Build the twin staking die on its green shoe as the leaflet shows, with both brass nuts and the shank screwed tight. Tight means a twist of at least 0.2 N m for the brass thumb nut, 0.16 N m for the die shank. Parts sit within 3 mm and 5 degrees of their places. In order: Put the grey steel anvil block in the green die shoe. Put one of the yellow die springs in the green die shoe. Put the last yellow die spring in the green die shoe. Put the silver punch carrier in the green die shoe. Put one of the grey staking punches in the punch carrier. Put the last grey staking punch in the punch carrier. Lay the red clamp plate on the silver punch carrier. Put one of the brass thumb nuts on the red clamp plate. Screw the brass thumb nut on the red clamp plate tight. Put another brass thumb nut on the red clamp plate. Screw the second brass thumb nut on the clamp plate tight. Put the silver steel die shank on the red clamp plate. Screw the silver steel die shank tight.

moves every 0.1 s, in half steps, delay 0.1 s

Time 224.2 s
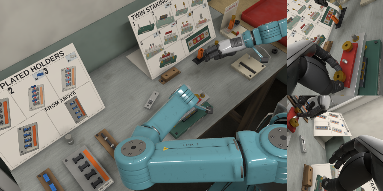C554 R561711445453584527413462469033t515523624i524571625m506571625e673666458 L530726398499600501491501400007t508469624i522438626m507456569e491657313

Li499513497
Lt497497500i503501500
Lt496500500i504498500
Lt497501500i504497500
Lt501504500i499495500
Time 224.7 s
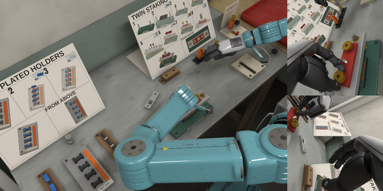C554 R561711445453584527413462469033t515523624i524571625m506571625e673666458 L530726398499600501491501400002t501466624i529441625m507456569e491657313

Lt508507500i493493500
Lt513507500i487493500
Lt513506500i487495500
Lt509499499i492501499
Lt504492498i497509498
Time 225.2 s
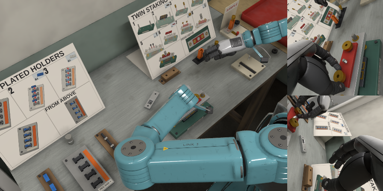C554 R561711445453584527413462469033t515523624i524571625m506571625e673666458 L530726398500600501491501400014t511473625i519432626m507456569e491657313

Lt502487497i501513497
Lt499488497i502513497
Lt498488497
Li503511497
Lt498488497i504511497
